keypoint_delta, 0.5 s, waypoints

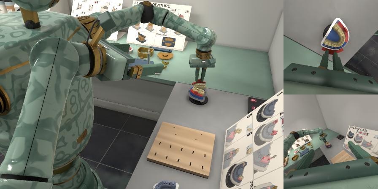R -3 246 500, 70 29 65, 66 7 -75, 110. L 280 586 962, 1 100 -1, -100 1 1, 15. Base. Camera 1533, 0 58 82, 100 0 0

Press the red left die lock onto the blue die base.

R500500500 L499507497513499498483499498
